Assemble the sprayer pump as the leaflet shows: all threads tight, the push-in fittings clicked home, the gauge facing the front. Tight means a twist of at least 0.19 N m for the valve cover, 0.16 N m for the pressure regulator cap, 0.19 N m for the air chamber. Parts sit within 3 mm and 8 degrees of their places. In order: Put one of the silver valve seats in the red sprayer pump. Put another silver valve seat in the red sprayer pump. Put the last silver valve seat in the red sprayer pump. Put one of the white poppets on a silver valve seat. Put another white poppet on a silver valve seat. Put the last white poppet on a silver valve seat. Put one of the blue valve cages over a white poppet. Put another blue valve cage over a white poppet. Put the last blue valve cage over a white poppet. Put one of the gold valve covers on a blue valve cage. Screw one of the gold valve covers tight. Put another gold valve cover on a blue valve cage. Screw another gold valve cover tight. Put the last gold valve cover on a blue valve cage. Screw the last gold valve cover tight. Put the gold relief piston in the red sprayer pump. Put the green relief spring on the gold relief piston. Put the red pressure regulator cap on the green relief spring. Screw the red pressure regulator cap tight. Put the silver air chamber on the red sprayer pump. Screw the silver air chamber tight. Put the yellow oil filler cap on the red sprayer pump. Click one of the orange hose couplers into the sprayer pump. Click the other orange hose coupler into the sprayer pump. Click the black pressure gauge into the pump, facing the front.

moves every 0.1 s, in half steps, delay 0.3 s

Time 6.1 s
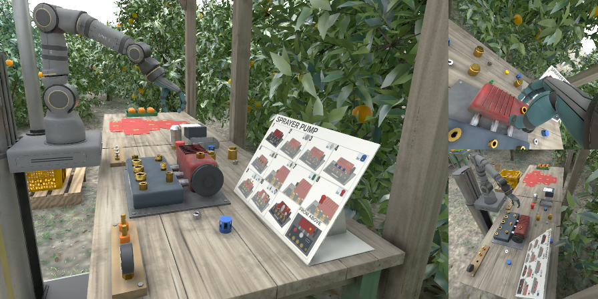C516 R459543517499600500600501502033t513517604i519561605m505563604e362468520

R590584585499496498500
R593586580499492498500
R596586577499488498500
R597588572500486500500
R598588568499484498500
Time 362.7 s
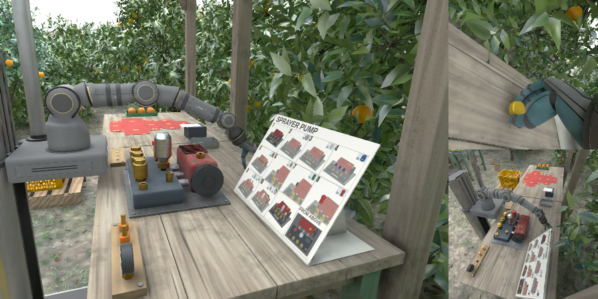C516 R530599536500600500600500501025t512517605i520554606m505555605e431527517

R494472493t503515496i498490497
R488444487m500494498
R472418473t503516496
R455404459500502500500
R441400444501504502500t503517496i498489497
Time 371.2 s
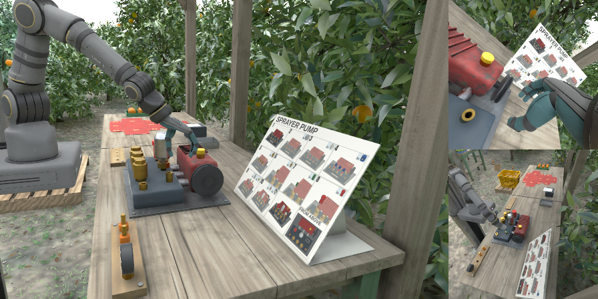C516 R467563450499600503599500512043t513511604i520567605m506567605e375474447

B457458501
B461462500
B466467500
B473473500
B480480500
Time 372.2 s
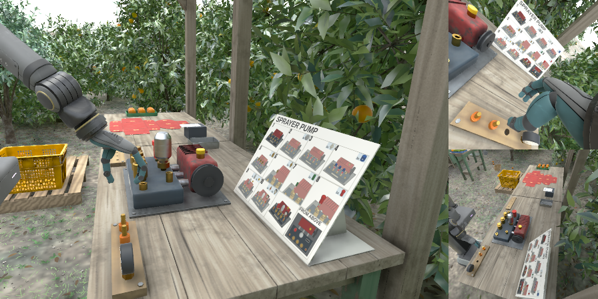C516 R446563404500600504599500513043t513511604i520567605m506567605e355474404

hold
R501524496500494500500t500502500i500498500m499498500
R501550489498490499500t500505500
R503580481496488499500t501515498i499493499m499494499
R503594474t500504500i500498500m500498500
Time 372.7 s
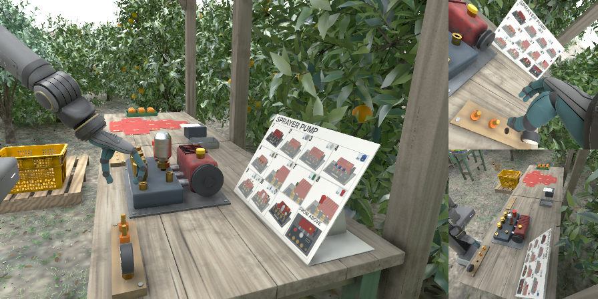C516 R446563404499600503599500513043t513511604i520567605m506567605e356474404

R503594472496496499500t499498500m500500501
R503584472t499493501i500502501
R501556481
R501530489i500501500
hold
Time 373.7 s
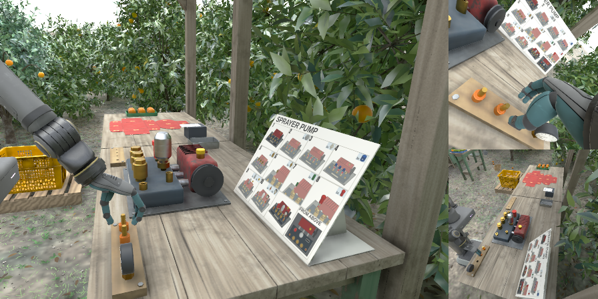C516 R446584398500600500598500518038t512514604i520565605m505564606e364484391

R496570522
R497572519
R499554511
R500530506
hold
hold
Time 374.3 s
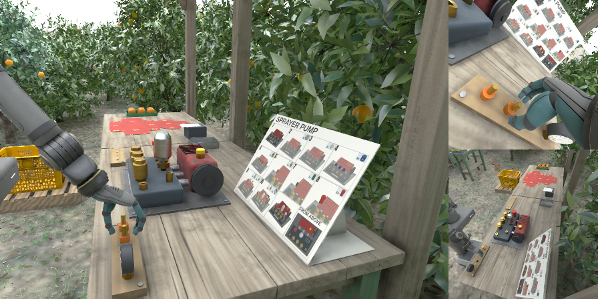C516 R446595401500600500598500518038t512514604i520565605m505564606e369490387

hold
hold
Rt500505500i500495500m500494500
hold
Rt500505500i500495500
Rt500504500i500495500m500494499
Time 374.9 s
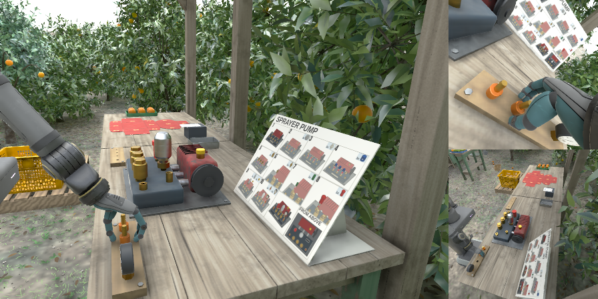C516 R446597401500600500598500518037t513514604i520564605m505564606e370491386

Rt500504500i500495500m500494500
Ri500495500m500494500
Rt500504500i500495500m500495500
Rt500504500i500495500m500494500
Rt500499500i500495500m500499500
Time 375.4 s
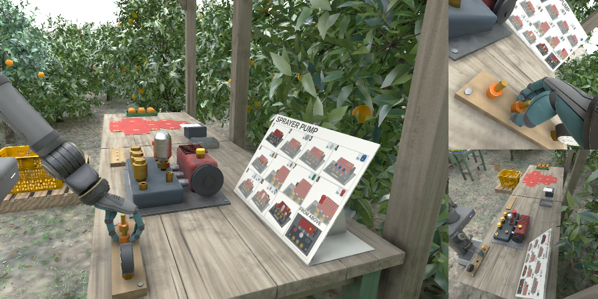C516 R446597401500600500598500518021t513521604i520556605m505554606e370491387

Rt500499500
Rt500507498i499497499m500496498
Rt501515496i499495498m500493497
Rm500493497
Ri499494498m500493497
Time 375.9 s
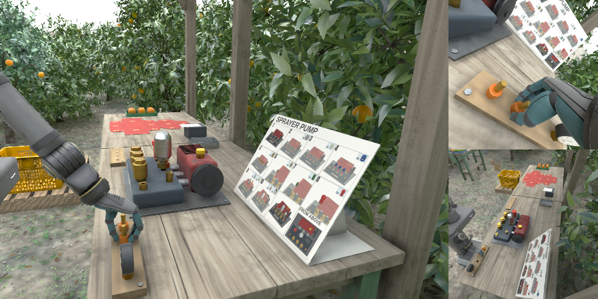C516 R446597401500600500598500518018t513521605i520552606m505552606e370491387

R500484500
R500454500
R498424515500498500500
R493404541500496500500
R489398572500492500500
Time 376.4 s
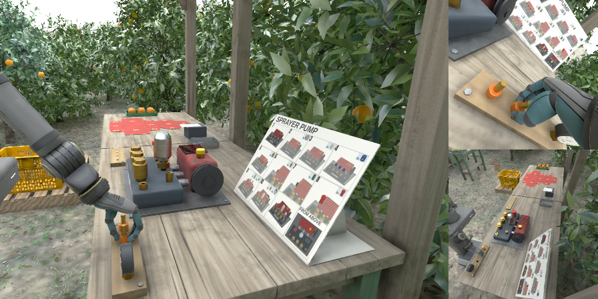C516 R446593401500600500598500518016t513523604i520552605m505552606e369489387

R483402594500488500500
R479408610502484499500
R477416617502482499500
R474424623500482500500t501514497m499492497
R473432626500482500500i499493498
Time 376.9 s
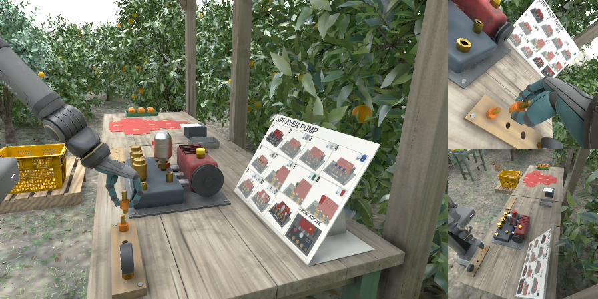C516 R443576414500600499597500524016t513523604i520552605m506552606e360477402

R472440630500480500500t502516495i499492497m499491496
R470446631501480502500t501513496i499493498m500492497
R469452633501480502500
R469458635502480501500t501515496
R468464638502480499500t501513497i498494498m500493497
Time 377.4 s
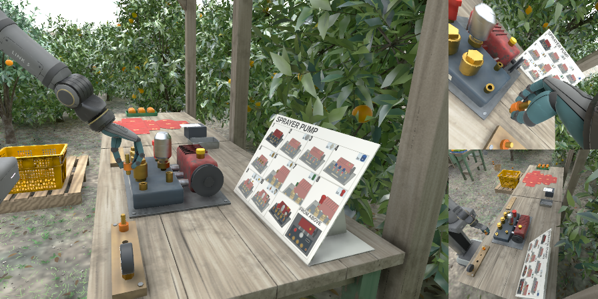C516 R438563440500600499593500537016t513523604i521551605m505551606e351471415

R466468638502482499500t501514496i498493498m500492497
R465474641500482500500t501516495i498492497m500491496
R465480641500482500500t501513497i499494498m500493497
R465486641500482500500t501515496i499493498m499492497
R465492641502484499500t501513497i499494498m499493497
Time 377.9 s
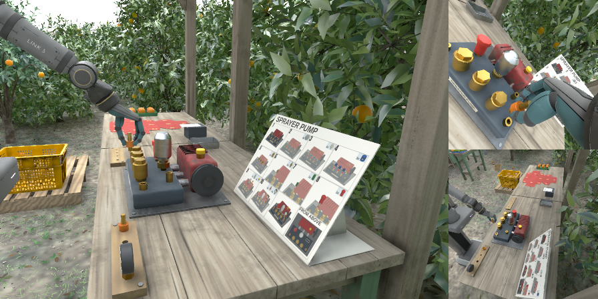C516 R430555470500600500587500550016t513523604i520551605m506551606e348470422

R465500641502484499500
R465510641502484499500t501514496
R464522639502486499500t501513496
R465534634500486500500
R465554626500488500500t501514496i499493498m500492497
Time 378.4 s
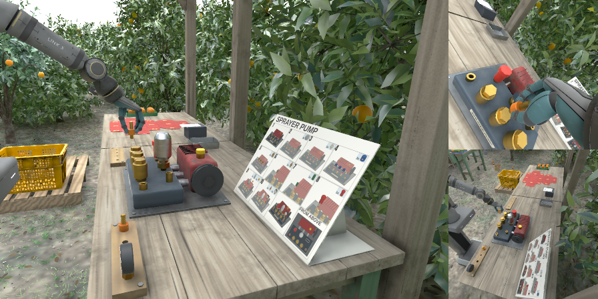C516 R424554495500600500581500558016t513523605i520552605m505551606e352473430

R469574612500490500500t501516495i499492497m500491496
R475590588502494499500t501518494
R484594561
R491578534
R496550514
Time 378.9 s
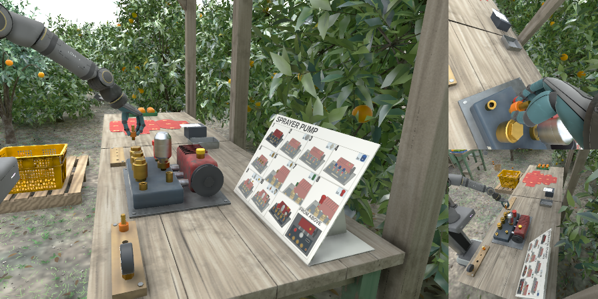C516 R417568521500600500576500565015t513523604i521551605m505551606e358481446

Rt501515496i498493498
Rt501512497i498494498m500493497
hold
Ri499494498
Rm499493497
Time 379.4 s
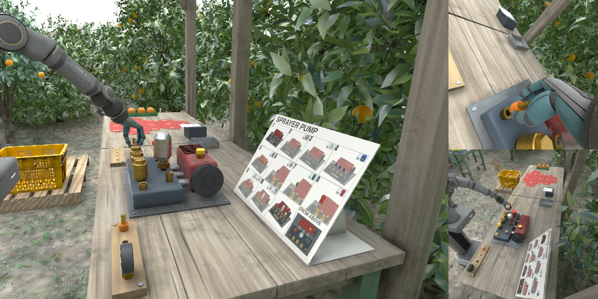C516 R416576524500600500576500565016t513523604i520552605m505551606e359485453

hold
hold
R501496498
hold
hold
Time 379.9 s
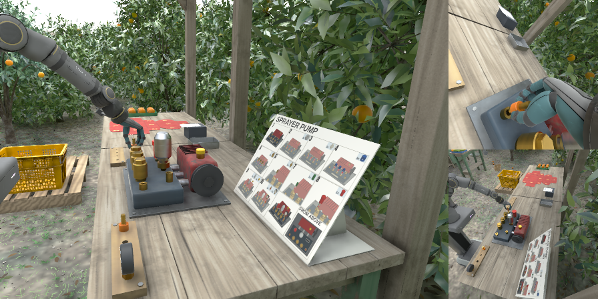C516 R416576524500600500576500565016t513523604i520552605m505551606e359485453

hold
R503504497498500501500t501516495i499493498m500492496
R504508499494500502500t502523492i498490496m500489494
R504512499t502524491i498489496m500488494
R501514498
R501516498i498489496
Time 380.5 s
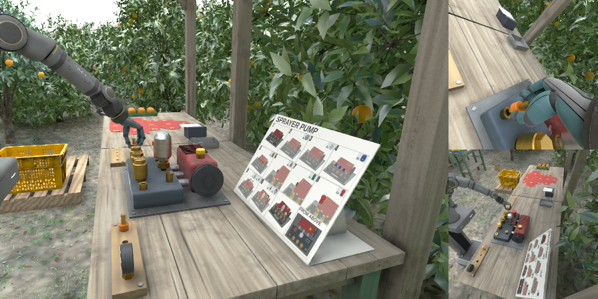C516 R416576524500600500576500565016t513523604i520552605m505551606e359486453

R501518498
R502520499
R502520499
R499524498
R499524498
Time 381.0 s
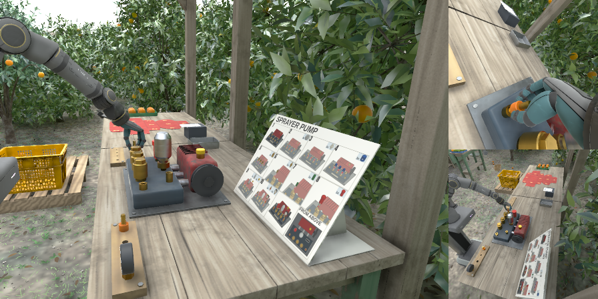C516 R417579524500600498576502565015t513524604i520551605m506551605e360487454

R499524498
R501526498t502526490i498488496m498487494
R501530498t503528488i498487495m498485493
R501530498t503531486i497485494m499484492
R501530498t504532485m500484492
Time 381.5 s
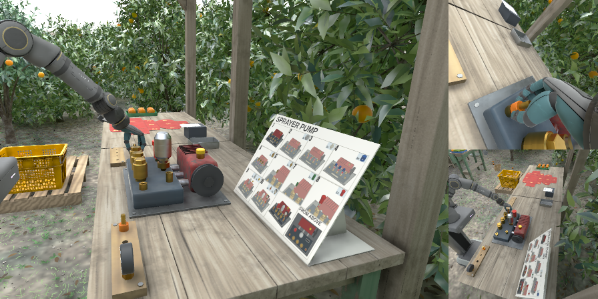C516 R417582524500600498576501565015t513523604i520551605m506551605e360489456

hold
R498526499
hold
hold
R501512496
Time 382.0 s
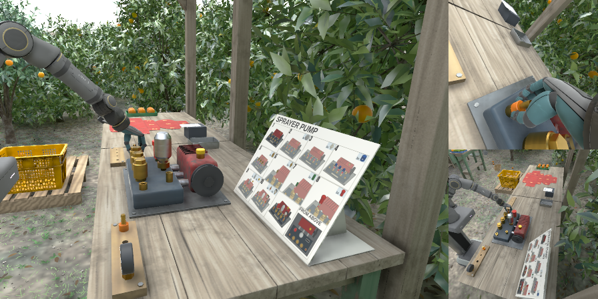C516 R417583524501600499576500565015t512523604i520550605m506551605e360489457

R501498496
R501492498
R501490498
R501490498
Rt503526490i497488495m499486493
hold
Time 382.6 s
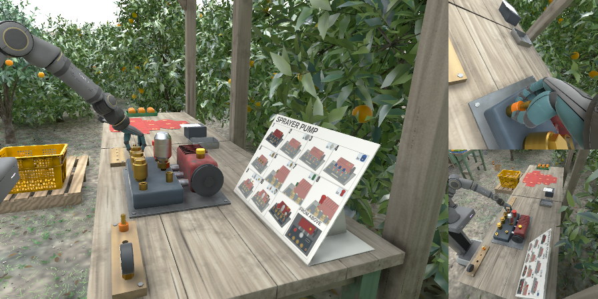C516 R417583524500600498576502565014t512524604i520550605m505551605e360489456

Rt504529488i497486494m499484492
R501492498t505532485i498484493m500483491
hold
Rt503525491i498488496m502487494
R502496499t500508498i497496499m503497499
R500498500t499499500i497501500m502504501
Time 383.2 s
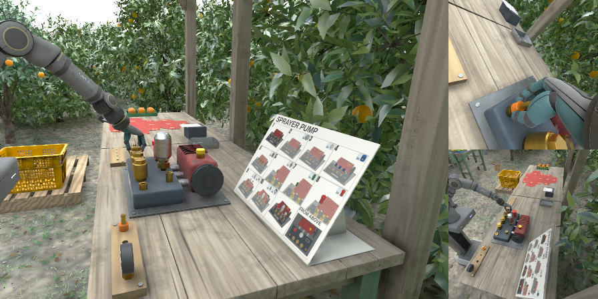C516 R417582524500600498576502565012t513524604i522550605m500547604e360489455

Rt499499500i498501500m500504501
Rt499499499i499502499m500505500
Rt499498499i499502499m500504500
R499496498t499495500i500506500m500508500
R501468498t500490500i500511500m501512500
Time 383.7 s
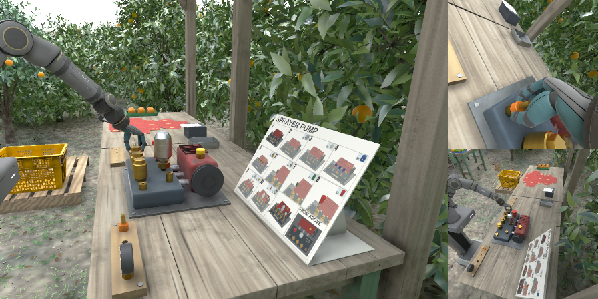C516 R417582524500600498576501565019t513521604i520553605m502552605e360489456

R501436496t500494500m502510500
R505404480t501497500
R509388458m502502500
R516396425
R522416394
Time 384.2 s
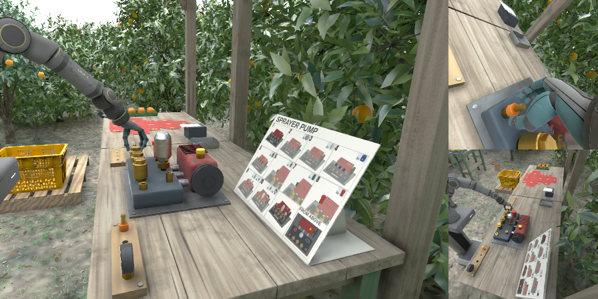C516 R417574523500600498576502565038t512514604i520564605m504564605e359485452

R528444372500506500500
R531466358500512500500
R531486352501516502500
R533498352501518502500
R533508352501520502500
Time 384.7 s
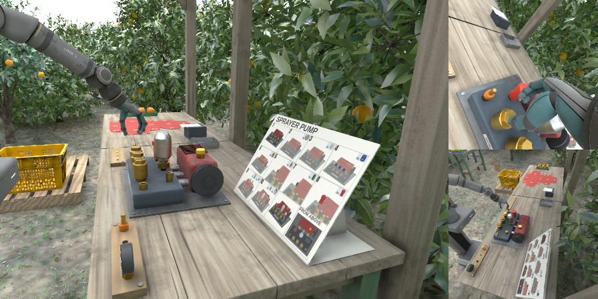C516 R421559504500600498578501563038t513514604i520564605m505564605e355475435

R533516352500524500500
R533522352500526500500
R533528352500526500500
R532534354500528500500
R532540354500528500500
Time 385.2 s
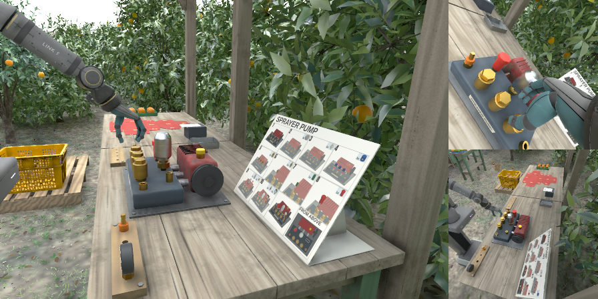C516 R428560474499600499586501551038t513514604i520564605m505564605e350471424

R530544356500530500500
R530548356500530500500
R531552358500530500500
R532556360500528500500
R530560363500522500500
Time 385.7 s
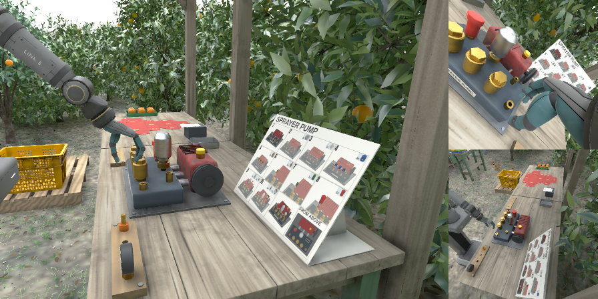C516 R434568446499600500594501533038t513514604i520564605m505564605e353471417

R529562365499516498500
R526558378499510498500
R523550398
R514534432
hold
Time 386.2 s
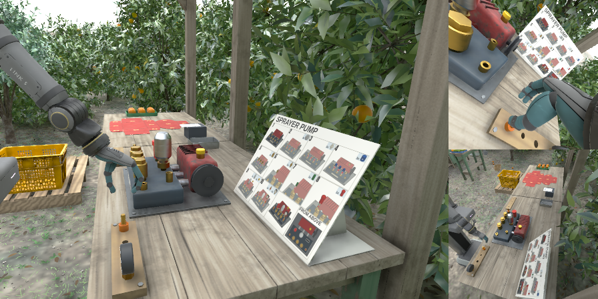C516 R440580419500600500598500520038t513514604i520564605m505564605e361477403

hold
hold
hold
hold
hold
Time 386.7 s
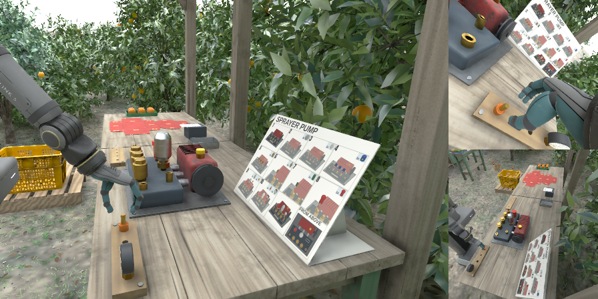C516 R442584410500600500598500519038t513514604i520564605m505564605e363480396

hold
R501502502
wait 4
R498524509
R497548518
R496570522
R497572519
R499554513
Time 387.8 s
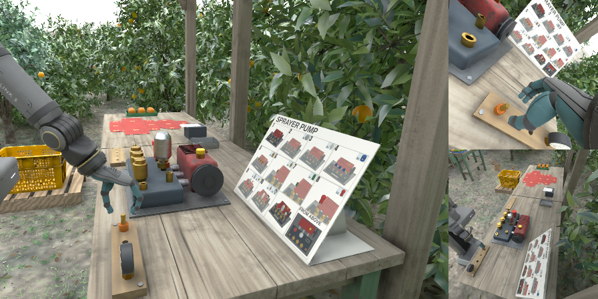C516 R441586411500600500598500519038t513514604i520564605m505564605e365481396

hold
R499512502
hold
hold
hold
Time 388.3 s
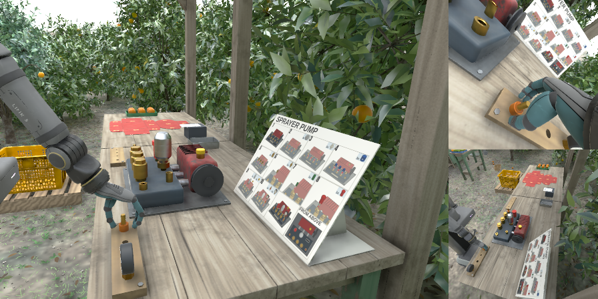C516 R441597414500600500598500519038t513514604i520564605m505564605e371486396

Rt500503500i500498500m500497500
Rt500505500i500496500m500495500
hold
Rt500504500i500496500m500495500
Rt500503500i500496500m500495500
Rt500503500m500495500
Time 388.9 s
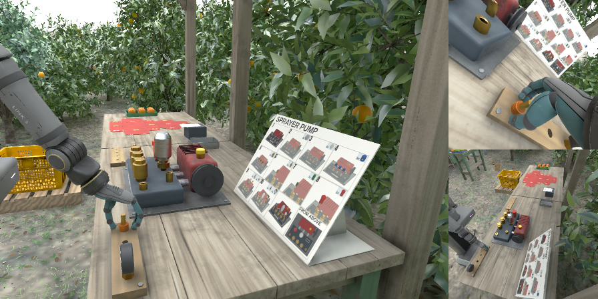C516 R441597414500600500598500519032t513517604i520562605m505561605e372486396

Rt500503500i500497500m500495500
Rt500503500i500496500m500495500
Rt500503500m500495500
Rt500504500i500496500m500499500
Rt500499500i500496500
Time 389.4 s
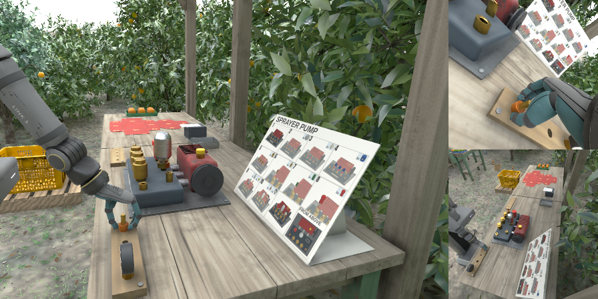C516 R441597414500600500598500519022t513521604i520557605m505554605e371486396

Rm500501499
Rt500502500i500501500m500498499
Rt500509498i500498499m500495498
Rt501515496i499495498m500492497
Rt501516496i499493498m500492497
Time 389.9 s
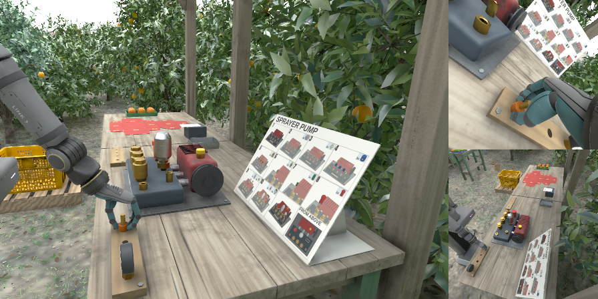C516 R441597414500600500598500519020t513521604i520553605m505553605e371486396

R502494499t501514496
R502468499t501514496
R502436506m499492497
R503410532t501515496
R506400567500498500500
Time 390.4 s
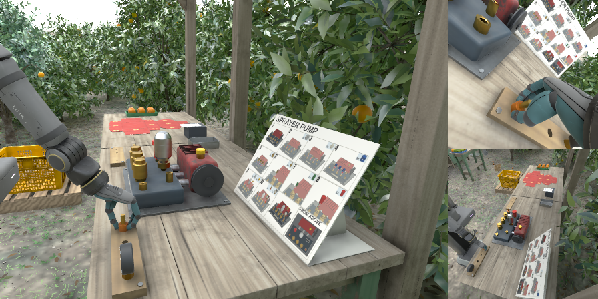C516 R441596414500600500598500519016t513524604i520553605m505552605e371486396

R508412602i499493498m500492497
R508428624t501516495
R508450639
R507464645500502500500m500491496
R507480635
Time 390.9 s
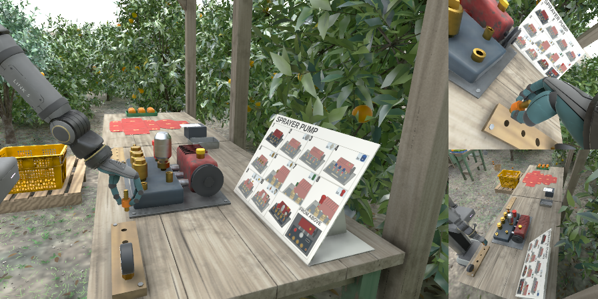C516 R442581424500600500598500519016t513524604i520553605m505552605e363476411

R504494617
R504500580
R502502543499500498500
hold
hold
